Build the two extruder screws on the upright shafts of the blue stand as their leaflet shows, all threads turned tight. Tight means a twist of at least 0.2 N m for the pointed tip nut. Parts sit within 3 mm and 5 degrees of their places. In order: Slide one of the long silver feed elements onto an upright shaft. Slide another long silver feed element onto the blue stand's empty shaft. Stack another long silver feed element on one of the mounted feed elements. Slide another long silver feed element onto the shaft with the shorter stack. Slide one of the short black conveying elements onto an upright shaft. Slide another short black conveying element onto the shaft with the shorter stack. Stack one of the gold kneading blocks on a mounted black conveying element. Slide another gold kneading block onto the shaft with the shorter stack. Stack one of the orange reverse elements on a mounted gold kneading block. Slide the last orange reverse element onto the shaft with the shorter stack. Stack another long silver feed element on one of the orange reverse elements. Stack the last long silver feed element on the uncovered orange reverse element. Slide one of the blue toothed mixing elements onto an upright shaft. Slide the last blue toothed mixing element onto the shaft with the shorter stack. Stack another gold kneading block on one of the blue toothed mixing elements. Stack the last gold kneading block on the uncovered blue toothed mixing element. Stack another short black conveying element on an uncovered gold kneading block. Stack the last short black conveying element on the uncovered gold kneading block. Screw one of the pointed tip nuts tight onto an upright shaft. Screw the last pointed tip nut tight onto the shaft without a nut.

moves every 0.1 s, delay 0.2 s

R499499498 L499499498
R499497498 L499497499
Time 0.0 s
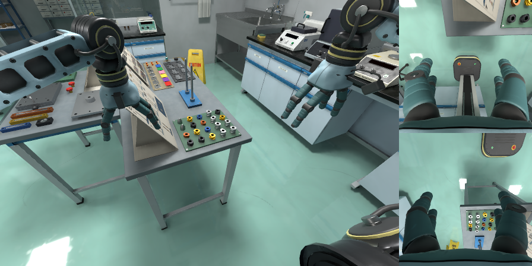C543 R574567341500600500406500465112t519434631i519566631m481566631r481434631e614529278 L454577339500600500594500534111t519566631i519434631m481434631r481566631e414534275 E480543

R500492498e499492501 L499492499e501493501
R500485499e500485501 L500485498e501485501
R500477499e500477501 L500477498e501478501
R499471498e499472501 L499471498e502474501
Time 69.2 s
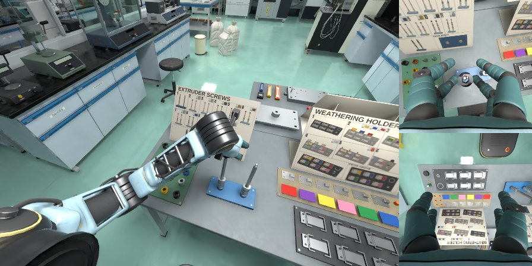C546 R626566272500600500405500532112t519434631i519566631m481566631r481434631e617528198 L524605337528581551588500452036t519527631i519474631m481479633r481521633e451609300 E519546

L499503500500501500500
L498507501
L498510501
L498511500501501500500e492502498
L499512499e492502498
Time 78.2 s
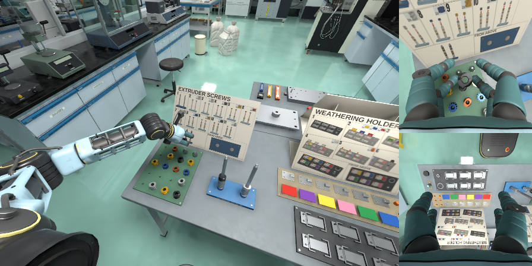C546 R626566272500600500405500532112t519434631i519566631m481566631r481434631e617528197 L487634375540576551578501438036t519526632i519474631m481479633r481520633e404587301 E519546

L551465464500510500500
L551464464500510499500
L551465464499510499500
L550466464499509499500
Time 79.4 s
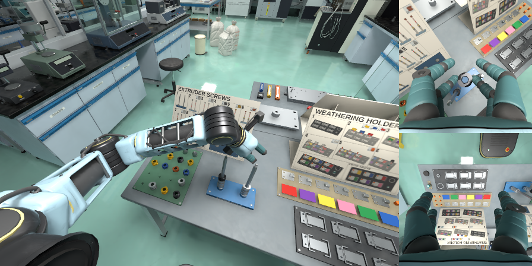C546 R626566271500600500405500532112t519434631i519566631m481566631r481434631e617528197 L543605334555577534552501415036t519526632i519474631m481479633r481520633e441590316 E519546

L503499495
hold
hold
hold
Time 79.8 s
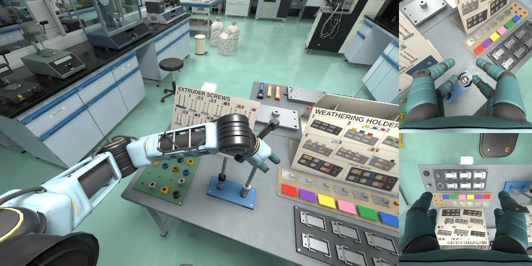C546 R626566272500600500405500532112t519434631i519566631m481566631r481434631e617528198 L549605328556576532550500413036t519526632i519474631m481479633r481520633e447591316 E519546

hold
L499503499
L500506499500499500500
L500509500
L499511500
L499513499
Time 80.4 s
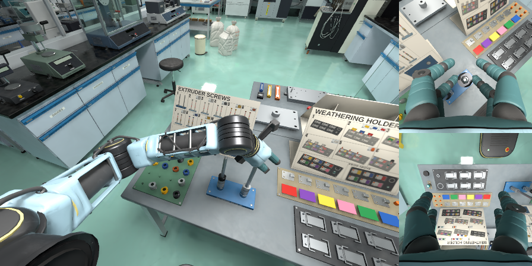C546 R626566272500600500405500532112t519434631i519566631m481566631r481434631e617528197 L549606328556577532550500413036t519526632i519474631m481479633r481520633e447591315 E519546

L498513499
L498513499500499500500
L498514499500498500500
L499519499
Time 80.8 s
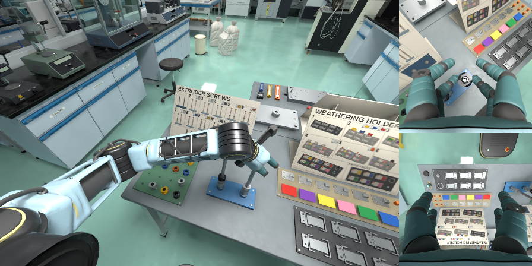C546 R626566272500600500405500532112t519434631i519566631m481566631r481434631e617528197 L549611328556577532550500414036t519526632i519474631m481479633r481520633e446593314 E519546

L499524499501499499500
L497528499504499493500e483513490
L496528499508500487500
L495529498510500482500
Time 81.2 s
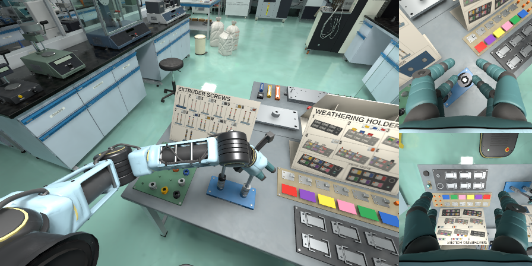C546 R626566272500600500405500532112t519434631i519566631m481566631r481434631e617528198 L549617328555576534552500414036t519526632i519474631m481479633r481519633e445596312 E519546

L495530497511500482500
L496539497508500488500
L498547498504501494500e490516480
L499542499e497510487
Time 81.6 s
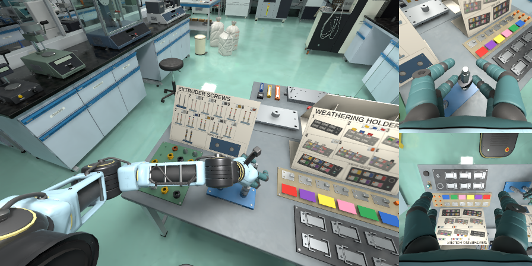C546 R626566272500600500405500532112t519434631i519566631m481566631r481434631e617528198 L548628328568561541552500415036t519526632i519474631m481479633r481520633e435603305 E519546

L499528499
L498515499
L498508499
hold
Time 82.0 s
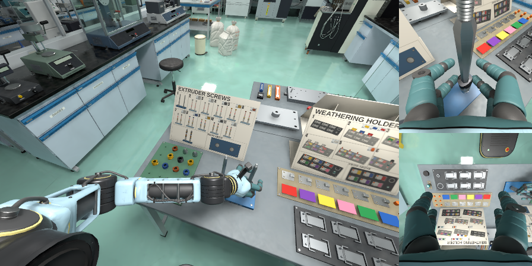C546 R626566272500600500405500532112t519434631i519566631m481566631r481434631e617528198 L548642327571556543552500414036t519526632i519474631m481479633r481520633e433608299 E519546

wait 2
L499500500m500505499r500494499
L499499500m500499500r500499500
Lt500502500i500498500m500498500r500502500
Lt500505500i500495500m500496500r500504500
Lt500507500i500492500m500488499r500513499
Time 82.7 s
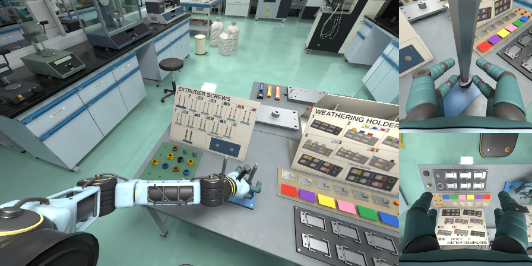C546 R626566272500600500405500532112t519434631i519566631m481566631r481434631e617528198 L548644327571556543552500414036t519526632i519474631m481477633r481520633e433609299 E519546

Lt500503500i500496500m500490498r500512498
Li500499500m500495498r500507498
L497498498500499500500t500495500i500505500m500504499r500497499
L488497492499497501500m500506499
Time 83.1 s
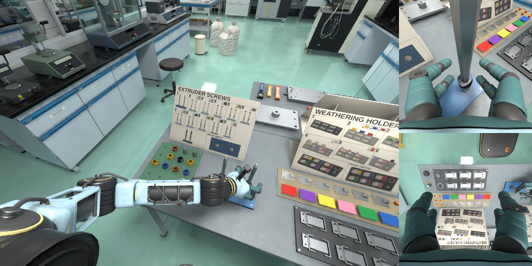C546 R626566272500600500405500532112t519434631i519566631m481566631r481434631e617528198 L548644327571556543552500414047t519532632i519468631m481468632r481531632e433609299 E519546

L475497484498493501500t500498499i500501500m500502499r500499500
L459497476497486502500t500493498i500509498m500510498r500490498e473506480
L446497475496480502500t500499500i500502500m500501500r500498500
L439499486495477503500
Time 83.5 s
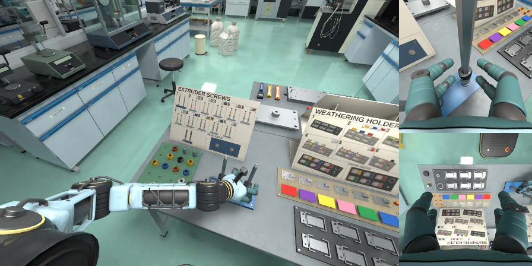C546 R626566272500600500405500532112t519434631i519566631m481566631r481434631e617528197 L542643324568558546556499417040t519527631i519471631m481472631r481528631e430609296 E519546

L437502503494476503500e467496481
L440506522494476504500e472491490
L445510537494476504500e481495489
L453512547495476504500e492502488
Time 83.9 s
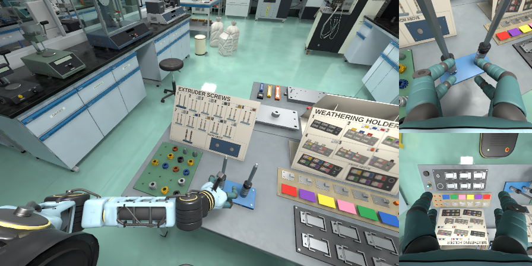C546 R626566272500600500405500532112t519434631i519566631m481566631r481434631e617528198 L521644321551563558577496436036t519526631i519474631m481474631r481526631e417610288 E519546

L459513553495475504500e503508489
L465513557495475504500
L469513560494476504500
L472514562494476504500
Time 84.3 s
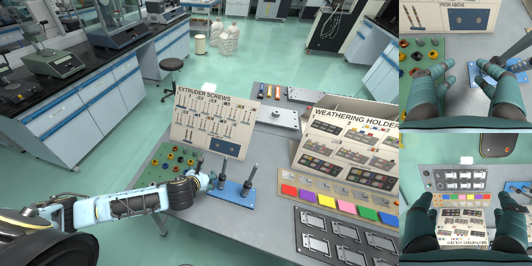C546 R626566272500600500405500532112t519434631i519566631m481566631r481434631e617528198 L504648339530570565592496462036t519526631i519474631m481474631r481526631e413609284 E519546

L474514561495476503500
L479513551496480503500e526501518
L484511538497485502500
L490508522498491501500
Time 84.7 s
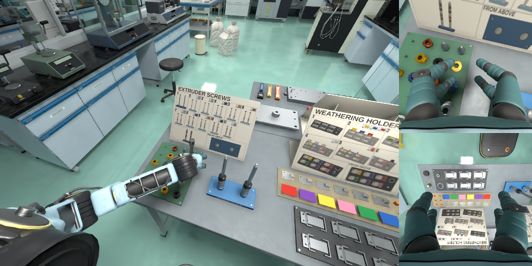C546 R626566272500600500405500532112t519434631i519566631m481566631r481434631e617528198 L494654361507575565600499491036t519526631i519474631m481473631r481526631e421611288 E519546

L494505511
L497502504
hold
hold
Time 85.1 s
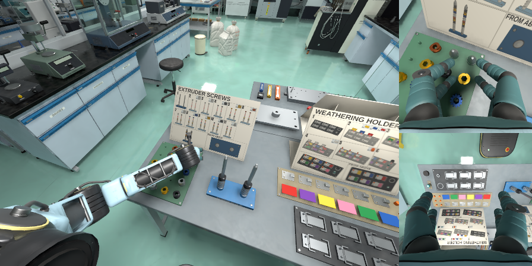C546 R626566272500600500405500532112t519434631i519566631m481566631r481434631e617528197 L490657369499577564600500501036t519526631i519474631m481473631r481526631e426611292 E519546

hold
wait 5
L498509500
L498519500e506506493
L498523499e509510489
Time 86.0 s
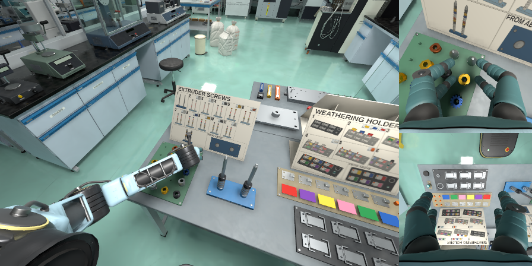C546 R626566272500600500405500532112t519434631i519566631m481566631r481434631e617528198 L490657369499577564600500501036t519526631i519474631m481473631r481526631e427611292 E519546

L499520499
L499514499
L499508499
hold
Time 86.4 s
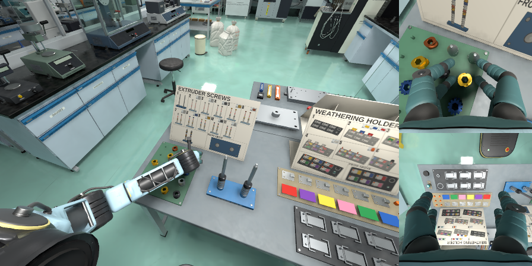C546 R626566272500600500405500532112t519434631i519566631m481566631r481434631e617528198 L490665370499577564600500501036t519526631i519474631m481473631r481526631e429614289 E519546

L499501499
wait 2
Lm500508500r500492500
hold
Lm500508500r500491500
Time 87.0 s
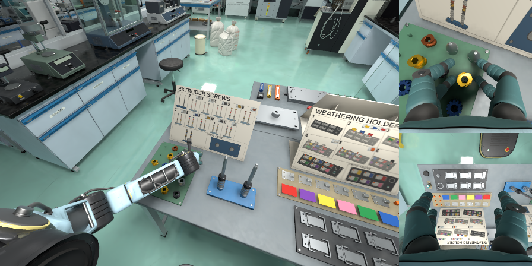C546 R626566272500600500405500532112t519434631i519566631m481566631r481434631e617528198 L490666369499577564600500501036t519526631i519474631m481473631r481526631e429614289 E519546

Lm500508500r500492499
Lm500509500r500490499
Lm500510499r500489498
Lr500488497
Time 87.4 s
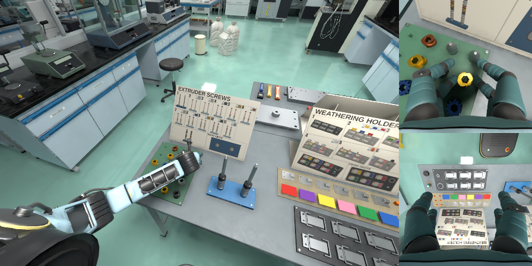C546 R626566272500600500405500532112t519434631i519566631m481566631r481434631e617528198 L490666369499577564600500501036t519526631i519474631m481479632r481520632e429614289 E519546

Lr500486496
hold
hold
L499494500
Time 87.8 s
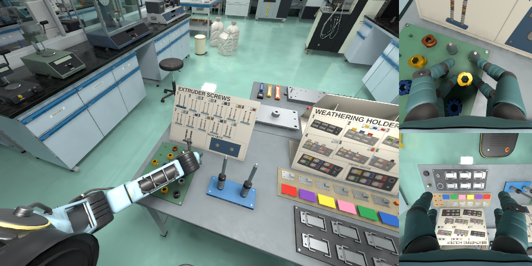C546 R626566272500600500405500532112t519434631i519566631m481566631r481434631e617528198 L490666370499577564600500501036t519526631i519474631m481479633r481519633e429614289 E519546

L499487499
L501473497501502500500
L504461494501505500500
L511450487500512500500e486491507
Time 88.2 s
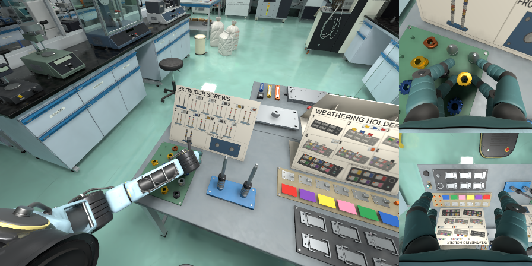C546 R626566272500600500405500532112t519434631i519566631m481566631r481434631e617528197 L490663369499577564600500501036t519526631i519474631m481478634r481519633e429614289 E519546

L517445481500518500500e484488509
L523443475500522500500e486488510
L526444472500523500500e490489511
L527444470500524500500e495489513
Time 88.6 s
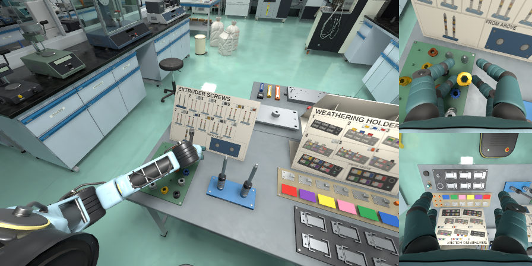C546 R626566272500600500405500532112t519434631i519566631m481566631r481434631e617528198 L495645364509577564599500485036t519526631i519474631m481477634r481518633e424611291 E519546

L527445470500524500500e499489515
L527445470500524499500e505489517
L528445470499524499500e510489519
L530448468499524500500e517490521
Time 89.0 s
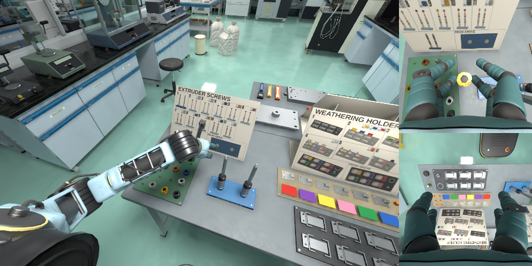C546 R626566272500600500405500532112t519434631i519566631m481566631r481434631e617528198 L505625353527576558590501457036t519526631i519474631m481477634r481518633e422607295 E519546

L533453467500523500500e524490521
L533467470500520500500
L531481476500515499500
L522493484500509499500
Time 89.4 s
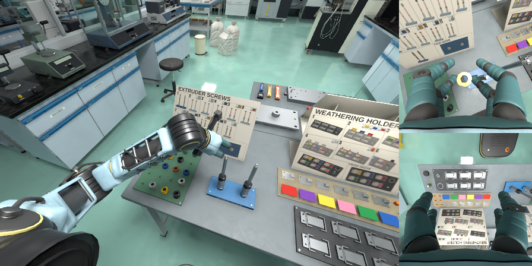C546 R626566272500600500405500532112t519434631i519566631m481566631r481434631e617528198 L517608342543577548574501433036t519526631i519474631m481477634r481518633e427604302 E519546

L512498491
L504499496
hold
hold
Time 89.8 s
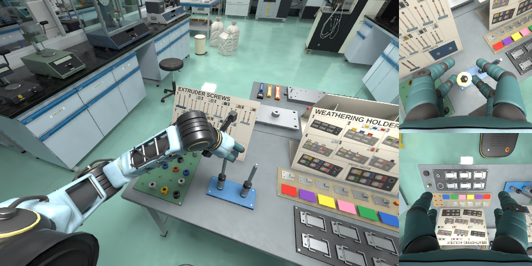C546 R626566272500600500405500532112t519434631i519566631m481566631r481434631e617528198 L524605337548576543567501426036t519526631i519474631m481477634r481518633e433603304 E519546

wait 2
L500503499499498500500
L500506498500496500500
L500509498500496500500
L499511499
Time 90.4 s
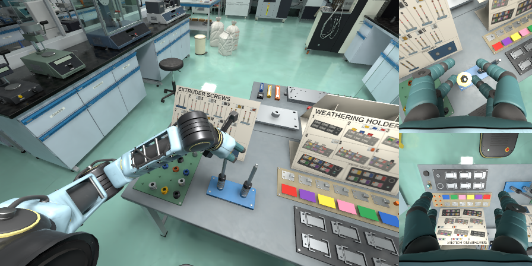C546 R626566272500600500405500532112t519434631i519566631m481566631r481434631e617528198 L525605336548577543567500426036t519526631i519474631m481477634r481518633e434604304 E519546

L498513500
L498513500
L498513499500498500500
L499513499500497500500
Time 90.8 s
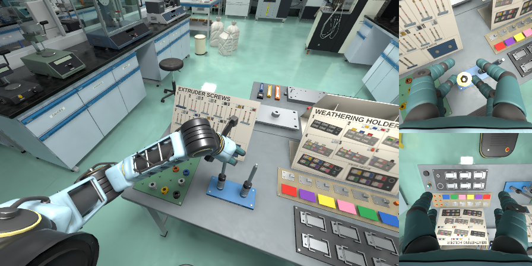C546 R626566272500600500405500532112t519434631i519566631m481566631r481434631e617528198 L525609336546577545570500428036t519526631i519474631m481477634r481518633e434605303 E519546

L499519499
L499524499501499499500
L498528498506499494500e479507484
L496529497511499490500
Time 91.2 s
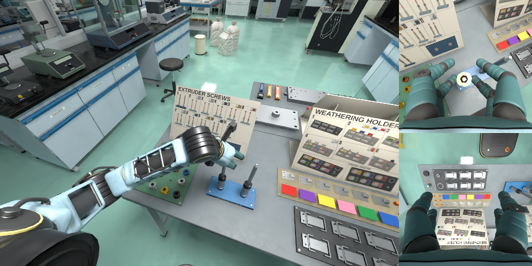C546 R626566272500600500405500532112t519434631i519566631m481566631r481434631e617528198 L525615336545577546572500430036t519526631i519474631m481477634r481518633e433607300 E519546

L496529497510500490500
L497529497507501493500
L498530498
L499529499502500498500
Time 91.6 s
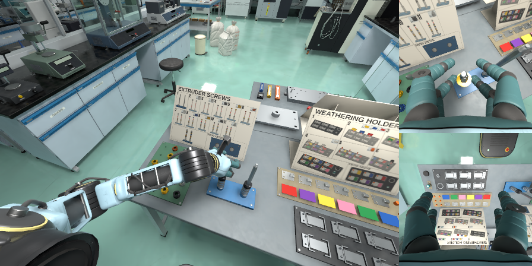C546 R626566272500600500405500532112t519434631i519566631m481566631r481434631e617528198 L525625336551568553572500431036t519526631i519474631m481477634r481518632e425610294 E519546

L499525499
L499520499
L499513499
L499508500
